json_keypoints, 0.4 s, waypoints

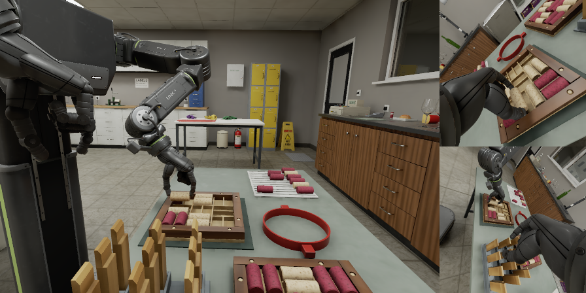R 452 -301 242, 0 1 -100, 34 94 0, 15, tips 12 20 104, 13 60 105, 5 36 62, -9 34 55, -18 32 50. L 435 -3 65, 0 0 -100, -95 -32 0, 29, tips 13 -10 105, 12 -66 105, 6 -38 53, -9 -36 47, -19 -36 42. Base. Camera 709 -477 301, -33 92 -21, 94 34 2
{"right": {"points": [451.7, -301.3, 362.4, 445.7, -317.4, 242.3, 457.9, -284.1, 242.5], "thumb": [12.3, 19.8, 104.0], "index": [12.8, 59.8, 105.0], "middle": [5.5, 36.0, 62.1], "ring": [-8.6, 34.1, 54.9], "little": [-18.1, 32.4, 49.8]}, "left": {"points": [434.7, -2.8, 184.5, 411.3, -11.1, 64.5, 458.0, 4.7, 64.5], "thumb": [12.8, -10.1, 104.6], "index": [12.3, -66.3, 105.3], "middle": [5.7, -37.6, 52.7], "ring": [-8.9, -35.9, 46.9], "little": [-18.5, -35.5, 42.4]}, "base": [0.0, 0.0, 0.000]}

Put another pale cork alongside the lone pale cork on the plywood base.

{"right": {"points": [451.7, -301.3, 362.4, 445.7, -317.4, 242.3, 457.9, -284.2, 242.5], "thumb": [12.5, 20.3, 104.0], "index": [12.8, 59.7, 105.0], "middle": [5.5, 36.1, 62.2], "ring": [-8.6, 34.2, 55.0], "little": [-17.5, 32.5, 49.2]}, "left": {"points": [436.3, -4.6, 163.7, 420.0, -10.5, 43.7, 452.4, 0.7, 43.6], "thumb": [13.0, -17.6, 104.1], "index": [13.3, -59.3, 104.9], "middle": [5.7, -37.7, 52.7], "ring": [-9.0, -36.0, 46.8], "little": [-18.2, -35.5, 42.3]}, "base": [0.0, 0.1, 0.000]}
